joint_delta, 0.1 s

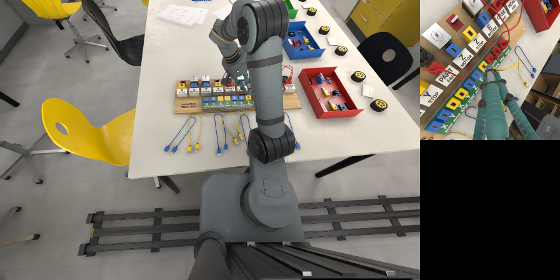R joints 3 -23 32 98 -51 74 14, 578 -14 102, 1 -48 -88, 6 -88 48, 18. Torso joints 635. Base. Head 0 63. Camera 4 170 699, 45 0 -89, 0 -100 0

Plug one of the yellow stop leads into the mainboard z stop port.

R490504520482485514519482 B500500500
